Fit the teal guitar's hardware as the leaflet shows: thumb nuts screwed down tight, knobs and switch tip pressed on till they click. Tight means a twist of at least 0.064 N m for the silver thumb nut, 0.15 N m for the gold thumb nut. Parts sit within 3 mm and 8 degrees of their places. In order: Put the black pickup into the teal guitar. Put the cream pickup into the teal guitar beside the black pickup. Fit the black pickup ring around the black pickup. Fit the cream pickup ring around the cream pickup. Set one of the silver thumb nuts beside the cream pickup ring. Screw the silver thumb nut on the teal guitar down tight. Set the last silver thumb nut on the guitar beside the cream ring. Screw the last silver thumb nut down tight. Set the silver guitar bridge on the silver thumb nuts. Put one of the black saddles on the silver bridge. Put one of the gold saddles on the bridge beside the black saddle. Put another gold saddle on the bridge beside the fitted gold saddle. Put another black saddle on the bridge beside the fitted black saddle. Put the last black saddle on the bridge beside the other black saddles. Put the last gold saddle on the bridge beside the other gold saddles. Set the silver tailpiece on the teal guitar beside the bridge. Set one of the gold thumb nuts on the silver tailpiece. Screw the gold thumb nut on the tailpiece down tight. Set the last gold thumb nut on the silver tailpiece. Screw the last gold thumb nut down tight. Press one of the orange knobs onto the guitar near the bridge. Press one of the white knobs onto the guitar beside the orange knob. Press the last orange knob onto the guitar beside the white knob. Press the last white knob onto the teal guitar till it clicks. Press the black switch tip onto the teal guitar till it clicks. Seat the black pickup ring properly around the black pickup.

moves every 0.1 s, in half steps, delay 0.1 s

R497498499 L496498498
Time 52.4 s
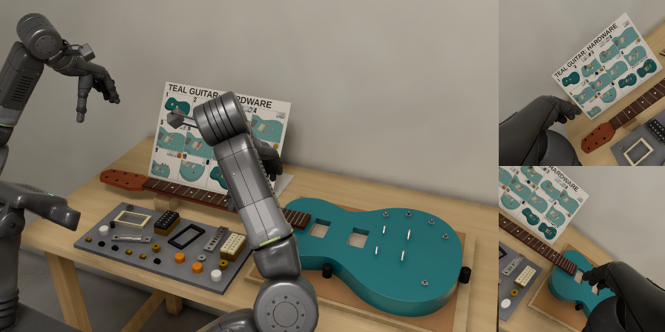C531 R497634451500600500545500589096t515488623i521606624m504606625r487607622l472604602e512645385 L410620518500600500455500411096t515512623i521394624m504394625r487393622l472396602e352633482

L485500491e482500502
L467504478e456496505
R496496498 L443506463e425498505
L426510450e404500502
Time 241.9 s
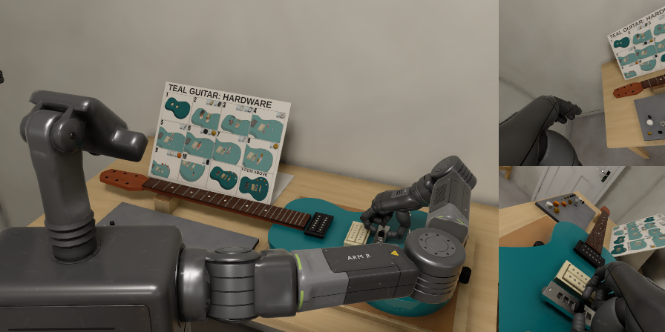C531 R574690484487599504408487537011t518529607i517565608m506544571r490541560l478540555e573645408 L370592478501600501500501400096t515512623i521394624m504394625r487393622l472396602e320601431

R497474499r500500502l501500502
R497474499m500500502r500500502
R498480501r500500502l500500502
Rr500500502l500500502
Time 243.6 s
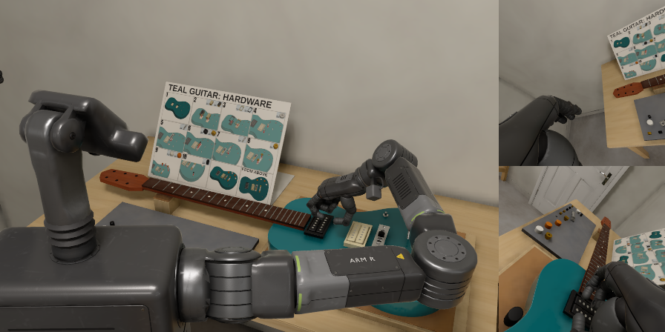C531 R543680484489599504408488538011t518529607i517565608m506544574r490541566l479539560e574641401 L369592478501600501500501400096t515512623i521394624m504394625r487393622l472396602e320601431

R383498502
R383498502
R385498501502502499500e493512537
R385498501e491512545
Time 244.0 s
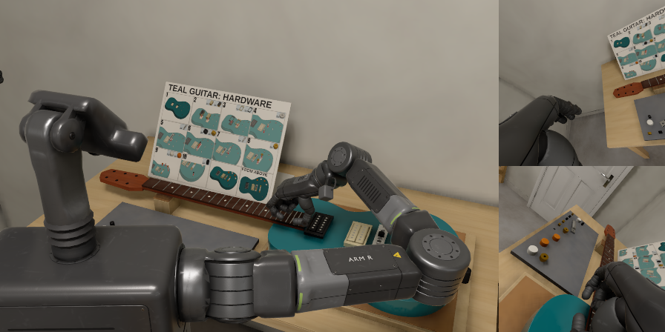C531 R520680485489599503408488538011t518529607i517565608m506544574r490541566l479539560e573643405 L369592478501600501500501400096t515512623i521394624m504394625r487393622l472396602e320601431

R387496502
R385498501
R385498501
R385498501500502500500
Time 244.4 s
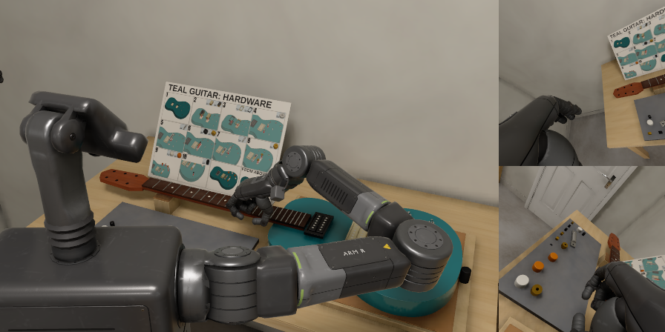C531 R493680485489599504408489539011t518529607i517565608m506544574r490541566l479539560e570647416 L369592478501600501500501400096t515512623i521394624m504394625r487393622l472396602e320601431

R385498501
R386498500e454514583
R386498500
R386498500
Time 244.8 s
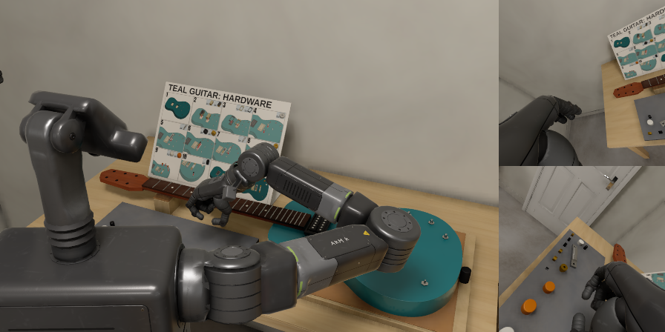C531 R473680486490599504409489539011t518529607i517565608m506544574r490541566l479539560e562651433 L369592478501600501500501400096t515512623i521394624m504394625r487393622l472396602e320601431

R386500500
R386498500502502499500
R388506499
R393520499
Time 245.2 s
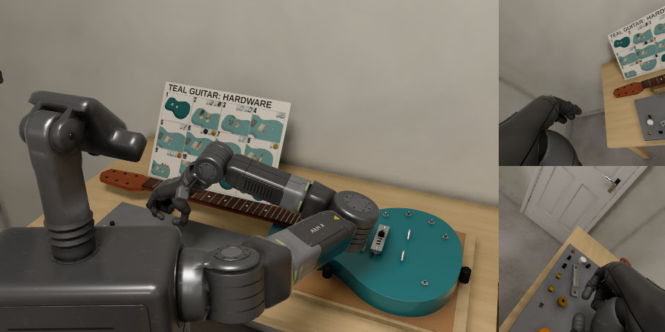C531 R447680486490599504409490540011t518529607i517565608m506544574r490541566l479539560e548654450 L369592478501600501500501400096t515512623i521394624m504394625r487393622l472396602e320601431

R415542499500500500500e430522543
R445566498e458530518
R475576499
R494572496
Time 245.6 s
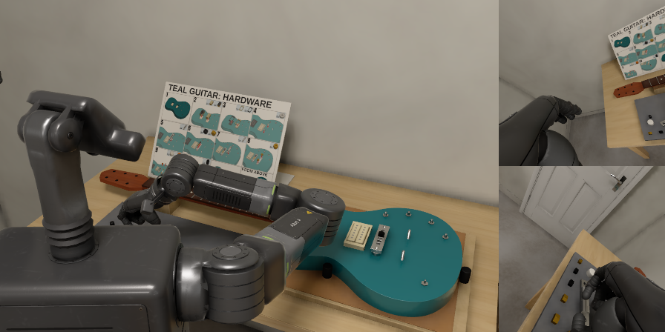C531 R432689487491600504409490540011t518529607i517565608m506544574r490541566l479539560e534658459 L369592478501600501500501400096t515512623i521394624m504394625r487393622l472396602e320601431

R501560497
R504546498
R502526499
R502512499
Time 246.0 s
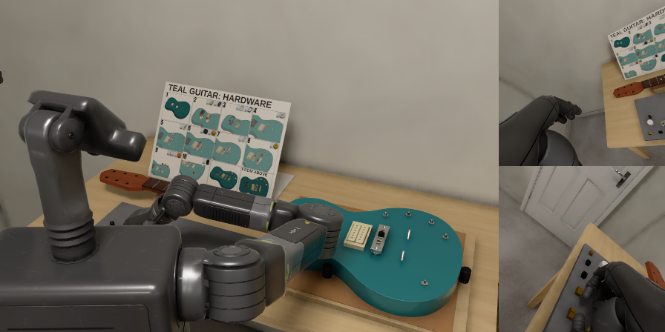C531 R431702486491599504409490540011t518529607i517565608m506544574r490541566l479539560e533665457 L369592478501600501500501400096t515512623i521394624m504394625r487393622l472396602e320601431

hold
hold
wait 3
R505498497
hold
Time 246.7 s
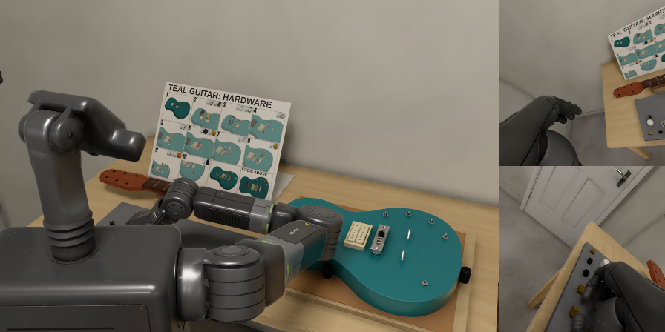C531 R431703486491599504409490540011t518529607i517565608m506544574r490541566l479539560e533666457 L369592478501600501500501400096t515512623i521394624m504394625r487393622l472396602e320601431

hold
hold
R501500497
R501504497
R503510496
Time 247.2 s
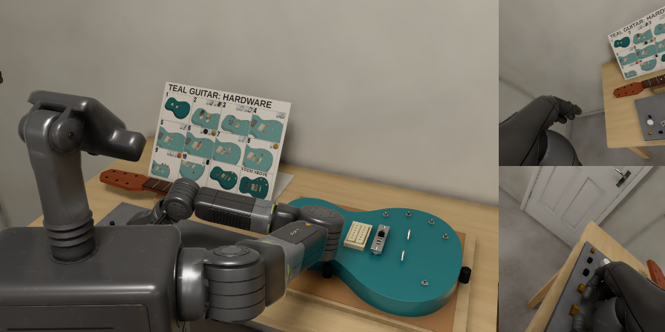C531 R431704486491599504409490540011t518529607i517565608m506544574r490541566l479539560e534666457 L369592478501600501500501400096t515512623i521394624m504394625r487393622l472396602e320601431

R504516498
R502516499500502500500
R502512499
R501508497
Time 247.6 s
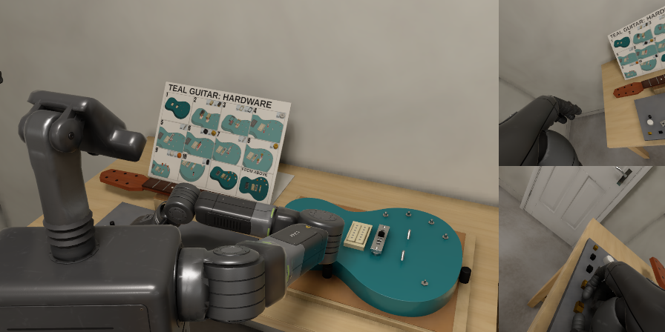C531 R431707486491599504409490541011t518529607i517565608m506544574r490541566l479539560e534668456 L369592478501600501500501400096t515512623i521394624m504394625r487393622l472396602e320601431

hold
hold
Rt500503500i501496499
Rt500505500i501494499
hold
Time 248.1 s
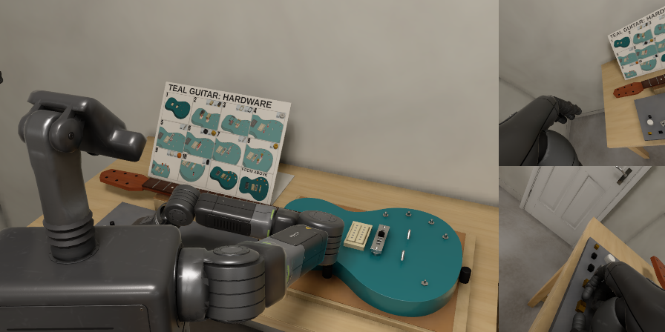C531 R431708486491599504409490541010t518529606i517565608m506544574r490541566l479539560e534668456 L369592478501600501500501400096t515512623i521394624m504394625r487393622l472396602e320601431

Ri500495500
Rt500499500i499500500
Rt500499499i500498499m500500499l500500499
Rt501502498i501496497m500500497r500500497l500500498
Rt500504498i501495497l501500497
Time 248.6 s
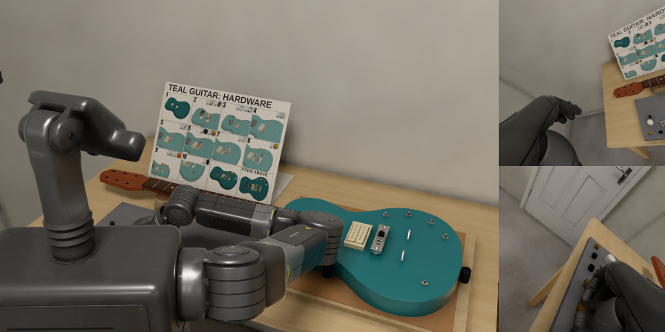C531 R431708486491599504409490541004t518532606i518559607m507544574r490541566l479539559e534668456 L369592478501600501500501400096t515512623i521394624m504394625r487393622l472396602e320601431

Ri501496498m500500497r500500497
Rt500505498i501494498m500500497r500500497l501501497
Rm500500497
Rm500500497r500500497l500500498
